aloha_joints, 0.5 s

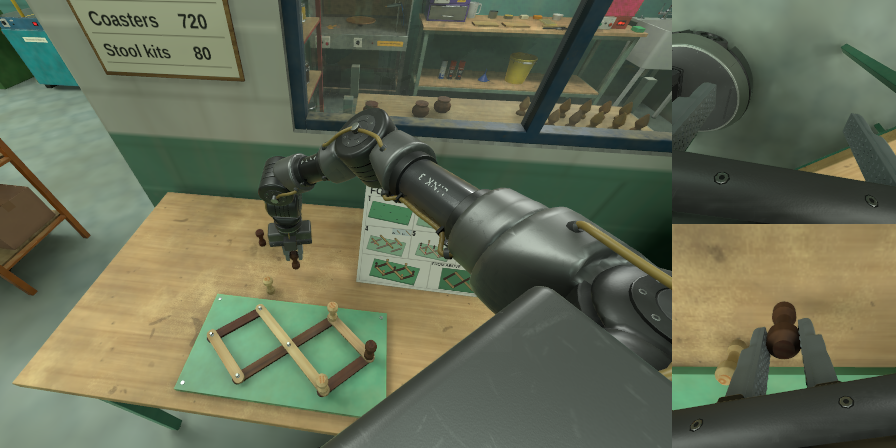R joints 85 12 -126 61 -55 13 -10, 617 -207 98, 0 0 -100, -43 -90 0, 25. L joints 93 74 -121 125 -66 -15 -125, 331 450 163, 0 0 -100, 99 13 0, 110. Torso joints 890. Base. Camera 119 -42 766, 59 -36 -72, -52 -85 0
[1.615, 1.292, -2.104, 2.189, -1.156, -0.268, -2.179, 1.00, 1.487, 0.210, -2.200, 1.056, -0.954, 0.223, -0.180, 0.23, 0.890, 0.000, 0.000, 0.000]

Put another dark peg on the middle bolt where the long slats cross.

[1.615, 1.292, -2.104, 2.189, -1.157, -0.268, -2.178, 1.00, 1.631, 0.248, -2.224, 1.500, -0.937, 0.102, -0.663, 0.00, 0.890, 0.000, 0.000, 0.000]
